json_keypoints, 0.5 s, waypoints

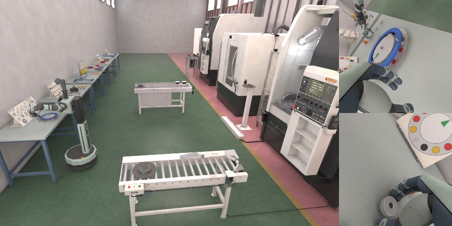R 485 -598 864, 0 1 -100, 94 34 0, 41, tips 13 12 104, 20 66 105, 6 66 105, -9 34 55. L 427 185 970, 0 0 -100, -1 100 0, 35, tips 12 -16 104, 20 -63 105, 5 -63 105, -8 -34 55. Base. Camera -1189 3054 2307, -12 -91 -41, -99 12 1
{"right": {"points": [485.1, -598.5, 983.6, 455.9, -608.2, 863.6, 513.7, -587.3, 863.6], "thumb": [12.7, 12.3, 104.2], "index": [20.1, 66.3, 105.0], "middle": [5.6, 66.3, 104.9], "ring": [-8.5, 33.7, 55.1]}, "left": {"points": [427.4, 185.4, 1090.2, 426.8, 212.8, 970.2, 427.1, 157.9, 970.2], "thumb": [12.1, -15.6, 104.3], "index": [19.8, -62.9, 105.5], "middle": [5.4, -63.1, 105.4], "ring": [-8.3, -33.6, 55.4]}, "base": [0.0, 0.0, 0.000]}

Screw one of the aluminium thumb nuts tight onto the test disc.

{"right": {"points": [485.1, -598.5, 981.6, 470.6, -602.9, 861.7, 498.9, -592.6, 861.6], "thumb": [12.8, 23.6, 103.3], "index": [19.2, 58.3, 105.1], "middle": [5.6, 58.2, 105.0], "ring": [-8.6, 33.7, 55.2]}, "left": {"points": [427.2, 185.4, 1090.5, 426.6, 212.7, 970.5, 427.0, 157.9, 970.5], "thumb": [12.2, -14.7, 104.3], "index": [19.7, -63.1, 105.7], "middle": [5.3, -63.4, 105.6], "ring": [-8.3, -33.6, 55.6]}, "base": [-0.2, -0.5, 0.000]}
